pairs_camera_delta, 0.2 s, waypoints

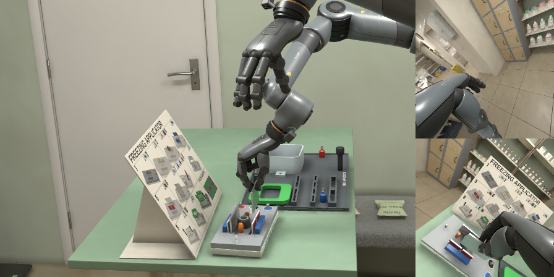R 117 117 1665, 6 95 30, -97 -2 24, 0, tips 16 39 124, 24 56 125, 6 56 124, -14 42 56. L 104 -82 1209, 7 95 30, 71 -25 66, 96, tips 17 13 122, 29 -106 123, 6 -107 125, -18 -107 121. Camera 748, -7 -95 -29

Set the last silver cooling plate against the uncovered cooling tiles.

R: position x=-9 y=+13 z=-16 rotation rx=-0.2 ry=-0.1 rz=+0.3 thumb thumb_x=+2 thumb_y=+14 thumb_z=-5 index index_x=-1 index_y=-9 index_z=-3 middle middle_x=+0 middle_y=-5 middle_z=-2 ring ring_x=+0 ring_y=+0 ring_z=+0 | L: position x=+0 y=+0 z=+0 rotation rx=+0.0 ry=+0.0 rz=+0.0
